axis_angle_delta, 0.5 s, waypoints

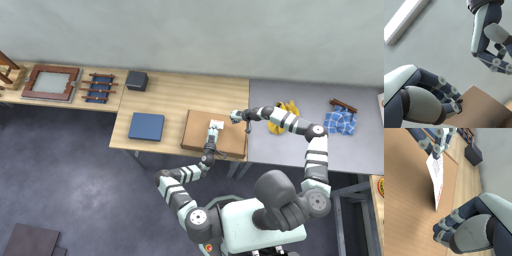R 582 -81 140, 0 0 -100, 65 76 0, 0, tips 13 34 104, 20 41 105, 5 40 105, -9 35 51. L 556 32 169, 75 -32 -58, -56 17 -81, 0, tips 12 -35 104, 21 -42 104, 5 -43 104, -8 -37 47. Base. Camera 65 202 1397, 39 -3 -92, -17 -98 -4

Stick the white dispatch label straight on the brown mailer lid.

right position: 0.0 0.0 0.0; thumb: 0.0 0.3 -0.1; index: 0.0 -0.1 0.0; middle: 0.0 -0.1 -0.1; ring: 0.0 0.0 0.0
left position: -1.8 0.8 -2.2; rotation: -0.20 -0.97 -0.14 0.1; thumb: 0.4 -2.5 -1.3; index: -0.5 1.1 -0.5; middle: -0.1 1.4 -0.9; ring: 0.0 0.0 0.0
base: 0.0 0.0 0.0
